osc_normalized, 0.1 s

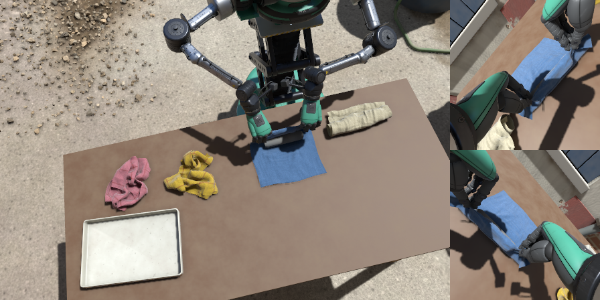R 529 -252 879, -3 0 -100, 97 25 -3, 0, tips 14 39 125, 20 50 126, 3 47 125, -12 47 122, -27 49 109. L 521 -88 872, -3 0 -100, -96 28 3, 0, tips 17 -39 125, 23 -50 126, 7 -48 126, -13 -47 122, -28 -49 109. Base. Camera 1146 -445 2154, -42 3 -91, 21 97 -7

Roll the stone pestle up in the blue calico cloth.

[0.039, -0.004, -0.017, -0.001, 0.022, 0.002, 0.99, 0.000, 0.000, 0.000, 0.000, 0.000, 0.000, 0.000, 0.000, 0.000, 0.000, 0.000, 0.000, 0.000, 0.000, 0.000, 0.029, -0.004, -0.012, 0.000, 0.024, 0.000, 1.00, 0.000, 0.000, 0.000, 0.000, 0.000, 0.000, 0.000, 0.000, 0.000, 0.000, 0.000, 0.000, 0.000, 0.000, 0.000, 0.000, 0.000, 0.000]
